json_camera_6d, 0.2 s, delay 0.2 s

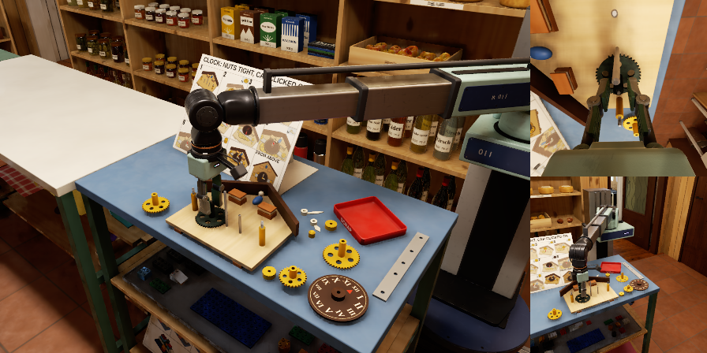R -123 61 956, 0 85 53, -61 41 -68, 26. Base. Camera 621, 0 -85 -53
{"arm": {"position": [-0.123, 0.061, 0.956], "rotation": [0.792, 0.324, -0.518, -0.611, 0.414, -0.675], "gripper": 0.026}, "base": [0.000, 0.000, 0.000]}

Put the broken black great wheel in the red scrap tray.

{"arm": {"position": [-0.123, 0.057, 0.954], "rotation": [0.791, 0.324, -0.518, -0.611, 0.413, -0.675], "gripper": 0.008}, "base": [0.000, 0.000, 0.000]}
